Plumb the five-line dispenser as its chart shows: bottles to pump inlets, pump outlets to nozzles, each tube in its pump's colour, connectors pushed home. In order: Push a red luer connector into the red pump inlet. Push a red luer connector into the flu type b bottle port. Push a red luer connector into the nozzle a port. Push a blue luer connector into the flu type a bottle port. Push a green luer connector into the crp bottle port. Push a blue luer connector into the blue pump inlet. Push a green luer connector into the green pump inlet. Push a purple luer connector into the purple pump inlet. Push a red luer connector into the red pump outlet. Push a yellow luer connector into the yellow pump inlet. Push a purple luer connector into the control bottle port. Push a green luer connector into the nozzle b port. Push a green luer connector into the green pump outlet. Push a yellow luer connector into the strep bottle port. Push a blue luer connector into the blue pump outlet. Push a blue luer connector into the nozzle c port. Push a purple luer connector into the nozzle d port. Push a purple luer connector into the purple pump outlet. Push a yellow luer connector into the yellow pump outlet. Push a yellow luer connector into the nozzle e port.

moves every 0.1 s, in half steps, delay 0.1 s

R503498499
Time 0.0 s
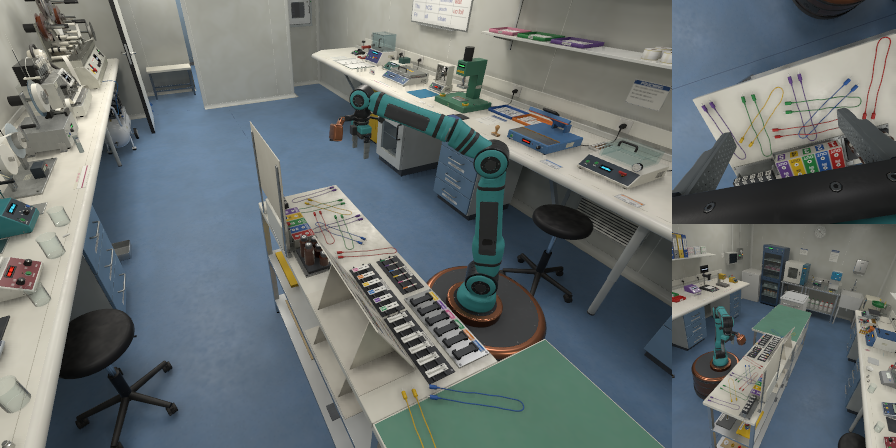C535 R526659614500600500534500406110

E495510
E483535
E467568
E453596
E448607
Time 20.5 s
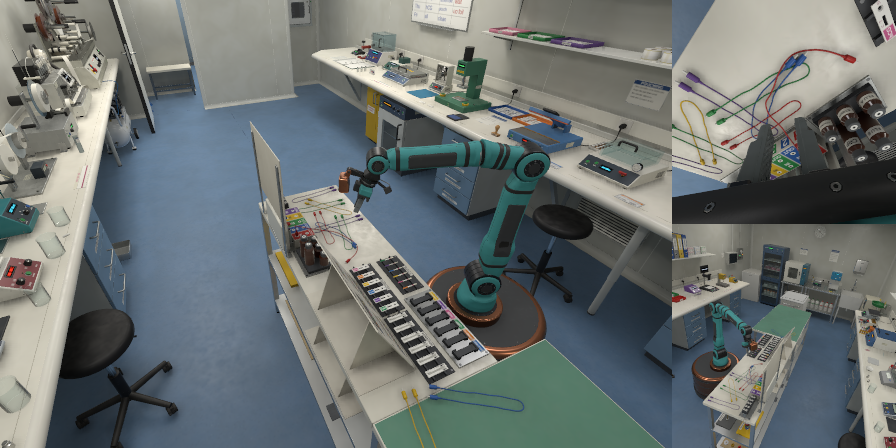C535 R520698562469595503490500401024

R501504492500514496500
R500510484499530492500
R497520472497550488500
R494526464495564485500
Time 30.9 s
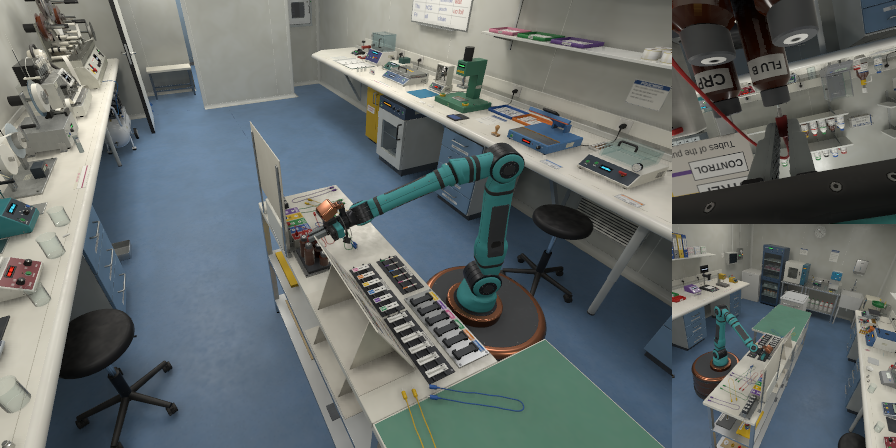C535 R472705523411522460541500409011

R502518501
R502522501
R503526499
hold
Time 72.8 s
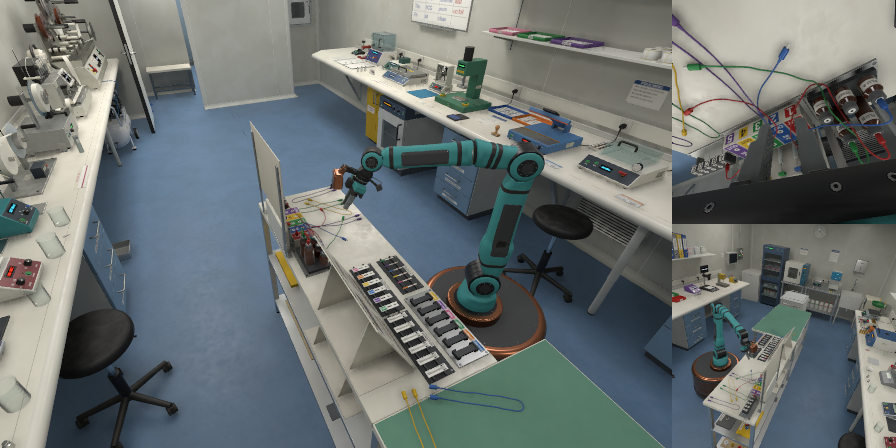C535 R510699570458591495510499401024

hold
R514498507501502490500
hold
hold
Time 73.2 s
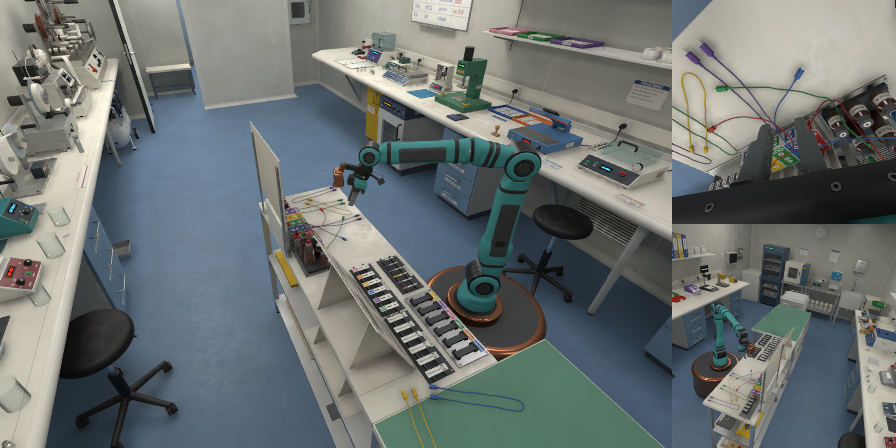C535 R514698575469595498506500400024

hold
R498510494500510492500
R497522490501520484500
R491540484499532472500
R488554480499542464500
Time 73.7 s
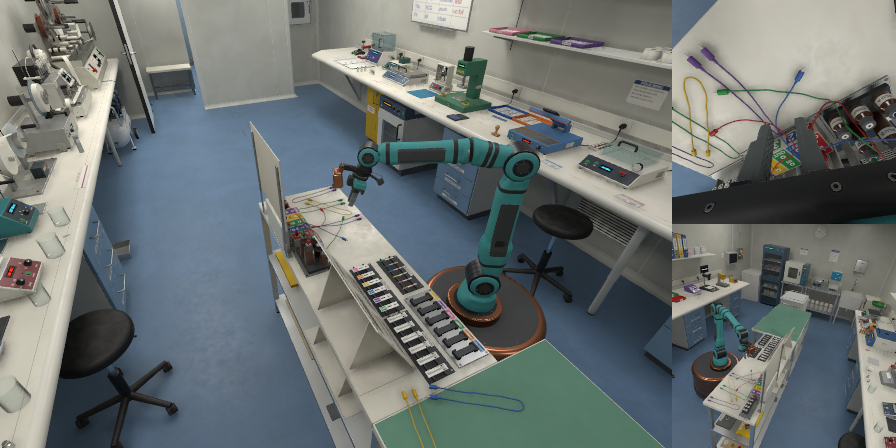C535 R514699574472596499502500400024

R487562476495548458500
R486568475492552454500
R486568474487554453500
R486568474484554454500
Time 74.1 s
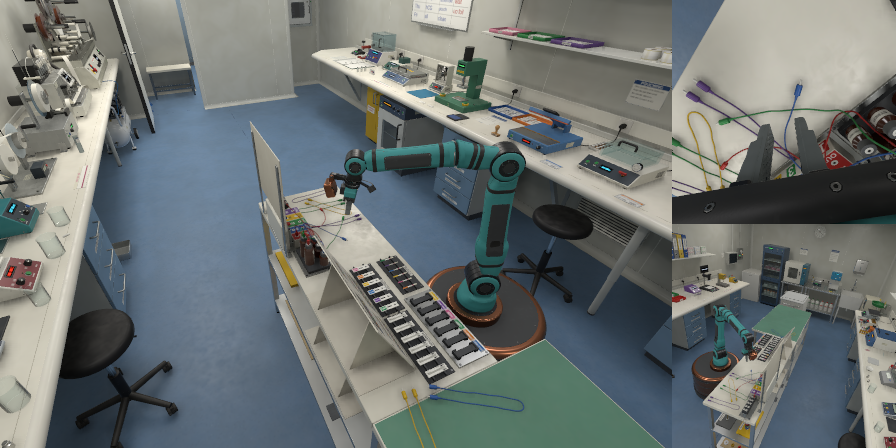C535 R512709571492600501479500402024

R486566475483552457500
R488562475480548460500
R490550478483540468500
R493538483485530476500
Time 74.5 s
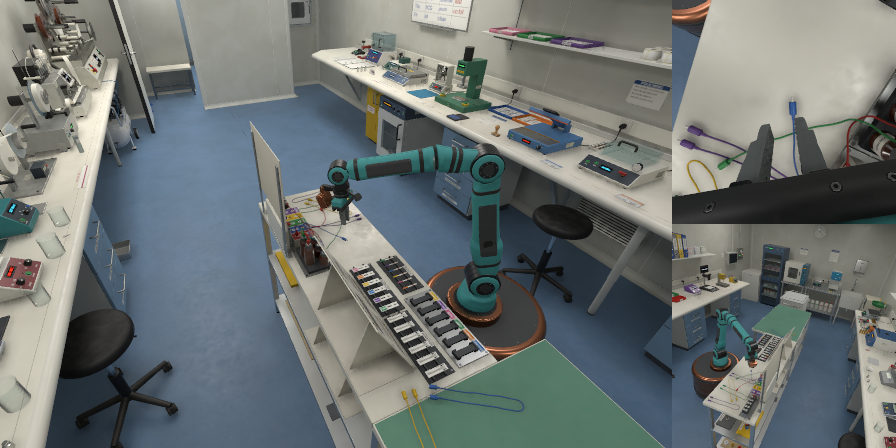C535 R509719567514599492452500412024

R496522490490520485500
hold
hold
hold
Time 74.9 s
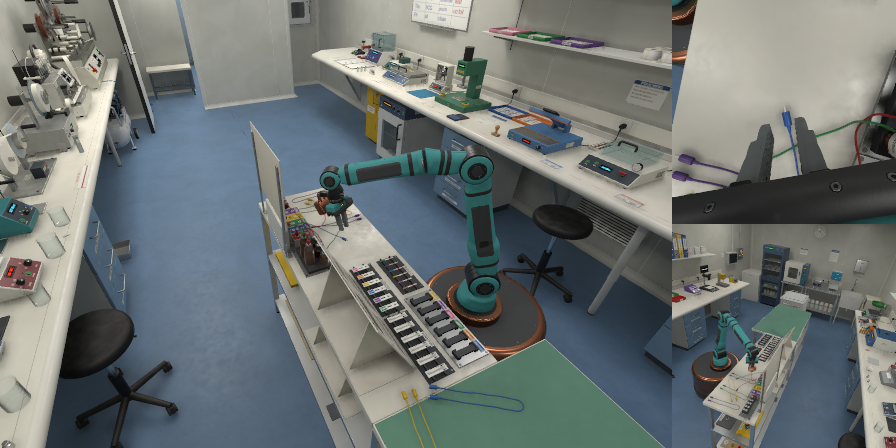C535 R508725565523596483440500420024

hold
R502520499
R502544499
R502566499
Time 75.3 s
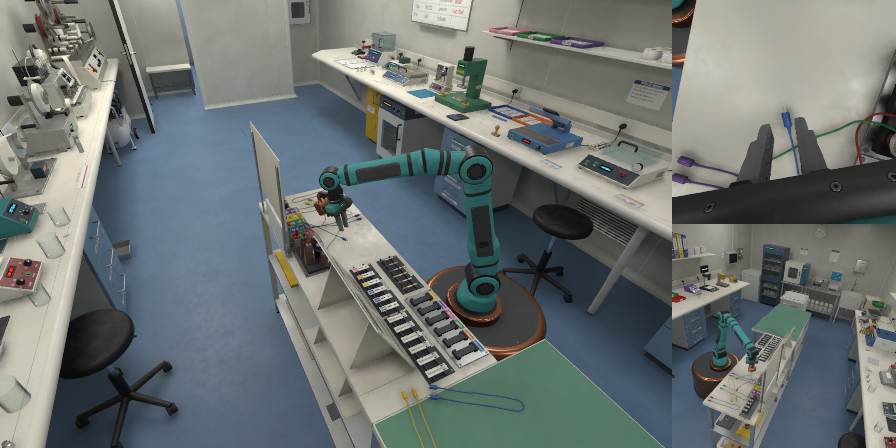C535 R508726565524596482440500420024

R500574500
R500564500
R500548500
R502528499
